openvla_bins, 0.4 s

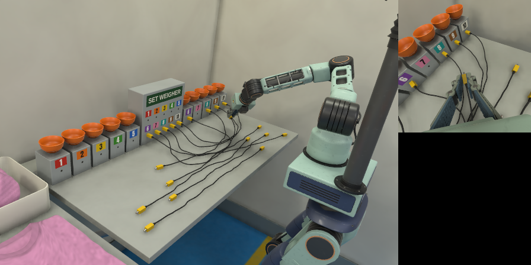R 163 -93 1659, -25 33 91, 96 -1 27, 13. Camera 1518, 11 -90 -42

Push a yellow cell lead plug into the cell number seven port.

98 125 136 133 77 104 0
